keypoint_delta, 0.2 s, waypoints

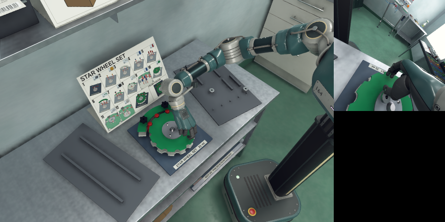R 92 945 589, 0 100 0, 54 0 -84, 29, tips 15 29 123, 23 72 125, 6 73 125, -10 41 66, -21 38 59. Base. Camera 1812, 0 80 59, 100 -1 0

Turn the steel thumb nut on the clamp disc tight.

R495500493495501507505501492t494490501i500500500m500500500r500500499l500500500 B500500500
